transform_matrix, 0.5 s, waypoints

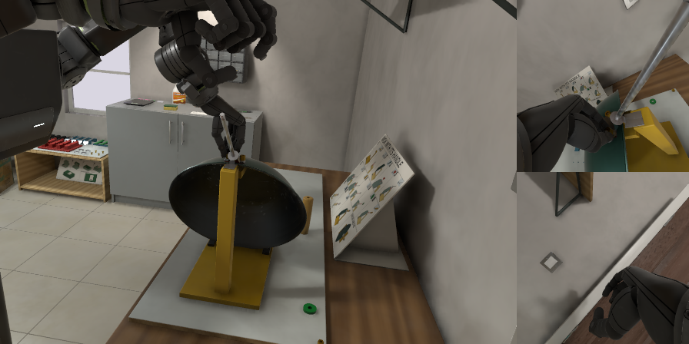R 602 -281 509, 64 0 -77, 77 0 64, 11, tips 14 23 91, 14 56 92, 5 36 62, -8 34 55, -17 33 50. L 504 100 313, 0 0 -100, -89 -46 0, 0, tips 13 -33 104, 15 -49 105, 5 -35 102, -11 -40 102, -23 -42 92. Base. Camera 661 -631 538, -12 94 -33, 99 15 8
right matrix: 0.002 0.769 0.639 0.602 1.000 -0.001 -0.003 -0.281 -0.002 0.639 -0.769 0.509; gripper: 0.011; thumb: 0.014 0.023 0.091; index: 0.014 0.056 0.092; middle: 0.005 0.036 0.062; ring: -0.008 0.034 0.055; little: -0.017 0.033 0.050
left matrix: 0.457 -0.890 0.000 0.504 -0.890 -0.457 -0.002 0.100 0.002 0.001 -1.000 0.313; gripper: 0.000; thumb: 0.013 -0.033 0.104; index: 0.015 -0.049 0.105; middle: 0.005 -0.035 0.102; ring: -0.011 -0.040 0.102; little: -0.023 -0.042 0.092
base: 0.000 0.000 0.000

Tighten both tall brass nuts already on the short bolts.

right matrix: 0.002 0.769 0.639 0.602 1.000 0.000 -0.004 -0.281 -0.003 0.639 -0.769 0.509; index: 0.015 0.055 0.092; little: -0.018 0.033 0.050
left matrix: 0.374 -0.927 -0.002 0.505 -0.927 -0.374 0.000 0.102 0.000 0.002 -1.000 0.314; thumb: 0.017 -0.064 0.086; index: 0.017 -0.030 0.096; middle: 0.004 -0.032 0.101
